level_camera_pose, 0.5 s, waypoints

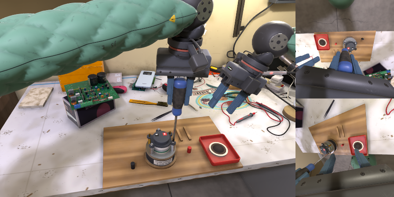R 218 338 465, -42 91 -7, 89 42 15, 60. L 76 271 401, 0 100 0, -100 0 8, 29. Camera 1261, 0 56 83, 100 -1 0
R554585366458591493589542515060 L519568350500600500400500508029

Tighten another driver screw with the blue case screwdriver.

R555585366459591493590542515060 L519566350500600500402500478000
